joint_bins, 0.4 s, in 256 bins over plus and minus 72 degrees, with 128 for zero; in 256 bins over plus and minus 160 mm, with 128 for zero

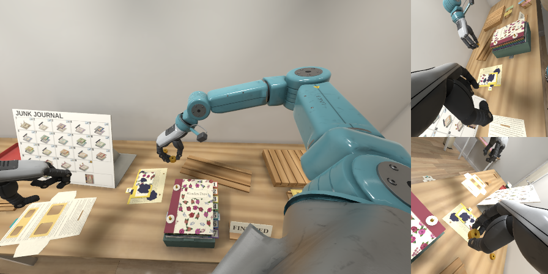R joints 107 62 -109 113 93 -42 -5, 481 -212 158, 1 0 -100, 59 81 0, 18, tips 15 27 125, 24 61 125, 6 59 125. L joints 87 30 -70 75 104 -76 -48, 548 102 202, 0 0 -100, -1 100 0, 20, tips 17 -22 106, 17 -71 108, 6 -43 74. Torso joints 291. Base. Head -43 40. Camera 136 -58 556, 56 -52 -64, -68 -73 0

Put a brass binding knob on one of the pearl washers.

126 126 136 135 156 113 80 8 128 128 128 128 128 128 128 128 128 128 128 128 128 128 128 128 54 128 128 128 128 128 128 128 128 128 129 128 128 128 128 128
